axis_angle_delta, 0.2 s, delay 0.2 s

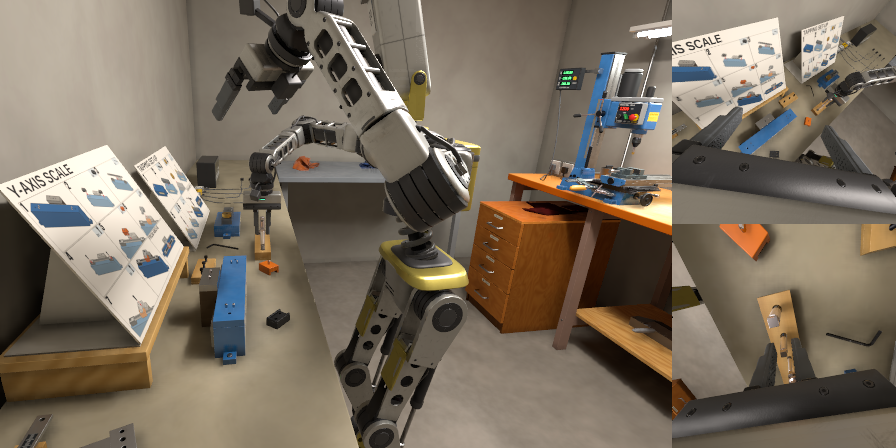R 374 -253 72, 0 0 -100, 100 -6 0, 22. L 423 189 452, 41 -62 -67, -79 -60 8, 110. Base. Camera 449 893 480, -25 -92 -32, -97 24 5

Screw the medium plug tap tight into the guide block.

right position: 0.0 0.0 -0.9; rotation: 0.12 -0.87 -0.48 0.1
left position: 0.0 0.0 0.0
base: 0.0 0.0 0.0
